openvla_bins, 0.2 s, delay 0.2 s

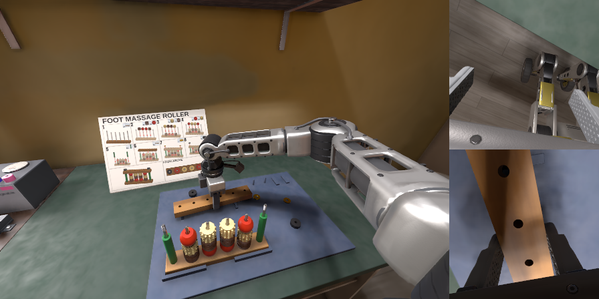R -37 173 567, 0 86 51, 31 48 -82, 46. L -366 177 98, 0 86 51, 88 -24 41, 110. Base. Camera 1218, 0 -86 -51

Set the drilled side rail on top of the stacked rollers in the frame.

132 115 94 129 132 129 84 128 128 128 128 128 128 255 128 128 128
